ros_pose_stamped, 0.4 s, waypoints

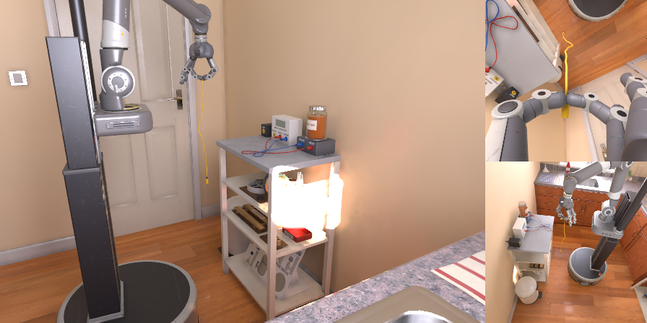R 438 244 1198, 4 17 -99, -90 44 3, 0, tips 0 -11 158, 30 95 176, 0 10 160, -30 95 176. Base. Camera 68 -1358 1292, 32 90 -30, 94 -34 -1
pose: {position: {x: 0.4384, y: 0.2441, z: 1.1982}, orientation: {x: -0.527, y: 0.846, z: 0.058, w: 0.063}}
gripper: {position: 0.0000}
thumb: {thumb_x: 0.0000, thumb_y: -0.0109, thumb_z: 0.1577}
index: {index_x: 0.0303, index_y: 0.0947, index_z: 0.1758}
middle: {middle_x: 0.0000, middle_y: 0.0099, middle_z: 0.1598}
ring: {ring_x: -0.0303, ring_y: 0.0950, ring_z: 0.1757}
base: {forward: 0.0000, left: 0.0000, turn_left: 0.000}

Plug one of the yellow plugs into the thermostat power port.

pose: {position: {x: 0.4703, y: 0.2670, z: 1.3253}, orientation: {x: -0.453, y: 0.880, z: 0.085, w: 0.116}}
thumb: {thumb_x: 0.0000, thumb_y: -0.0031, thumb_z: 0.1527}
index: {index_x: 0.0303, index_y: 0.0952, index_z: 0.1758}
middle: {middle_x: 0.0000, middle_y: -0.0026, middle_z: 0.1522}
ring: {ring_x: -0.0303, ring_y: 0.0954, ring_z: 0.1758}
